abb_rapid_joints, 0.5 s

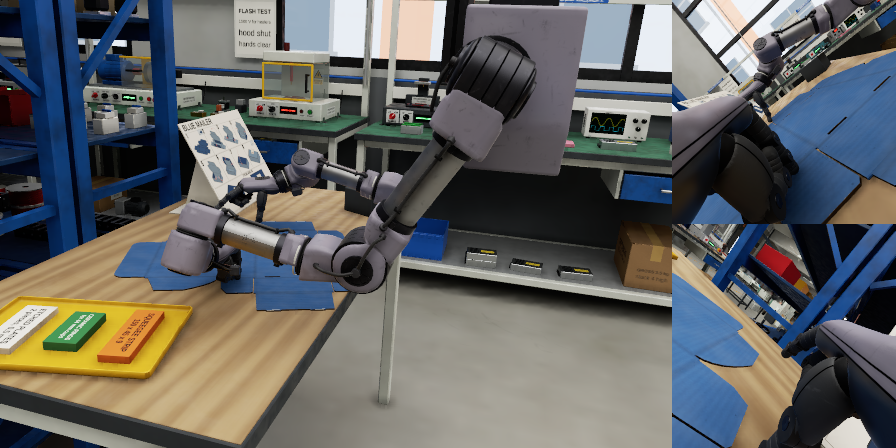R joints 20 17 83 53 -44 -39, 657 -303 42, 46 21 -87, 78 37 50, 72, tips 14 -12 122, 26 105 124, 5 44 74, -11 40 67, -27 38 59. L joints 25 -5 77 63 -92 -78, 523 21 13, 2 -50 -86, -3 86 -50, 0, tips 21 -44 80, 20 -48 125, 5 -44 75, -11 -40 66, -27 -38 60. Torso joints 432. Base. Camera 53 1065 498, 22 -93 -30, -97 -24 4
T_ROB_R: MoveAbsJ [19.6,17.1,82.9,53.1,-44.4,-39.4], vmax, fine, tool0;
T_ROB_R: g_MoveTo 71.5;
T_ROB_R: Set_thumb [14.4,-12.4,122.2];
T_ROB_R: Set_index [25.8,104.5,124.3];
T_ROB_R: Set_middle [5.0,43.6,74.2];
T_ROB_R: Set_ring [-11.3,39.9,66.6];
T_ROB_R: Set_little [-27.1,38.0,59.5];
T_ROB_L: MoveAbsJ [24.6,-4.8,76.5,62.7,-91.5,-78.5], vmax, fine, tool0;
T_ROB_L: g_MoveTo 0.0;
T_ROB_L: Set_thumb [20.9,-44.1,80.2];
T_ROB_L: Set_index [20.4,-47.6,124.7];
T_ROB_L: Set_middle [5.0,-43.8,74.6];
T_ROB_L: Set_ring [-11.3,-39.9,66.4];
T_ROB_L: Set_little [-27.0,-37.6,59.7];
Set_torso [432.2];
Set_base [0.0,0.0,0.0];

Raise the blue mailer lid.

T_ROB_R: MoveAbsJ [5.6,23.4,98.4,54.6,-42.0,-32.6], vmax, fine, tool0;
T_ROB_R: g_MoveTo 72.3;
T_ROB_R: Set_thumb [15.9,-12.4,122.3];
T_ROB_R: Set_index [26.0,104.9,124.2];
T_ROB_R: Set_middle [5.0,43.7,74.8];
T_ROB_R: Set_ring [-11.6,39.6,67.2];
T_ROB_R: Set_little [-27.0,38.0,59.4];
T_ROB_L: MoveAbsJ [24.4,-4.8,76.6,62.5,-91.5,-78.6], vmax, fine, tool0;
T_ROB_L: Set_thumb [21.3,-44.8,80.7];
T_ROB_L: Set_index [20.4,-44.4,123.6];
T_ROB_L: Set_middle [5.0,-43.8,75.3];
T_ROB_L: Set_ring [-11.2,-40.1,66.0];
T_ROB_L: Set_little [-27.0,-37.7,59.7];
Set_base [0.1,-0.1,0.0];
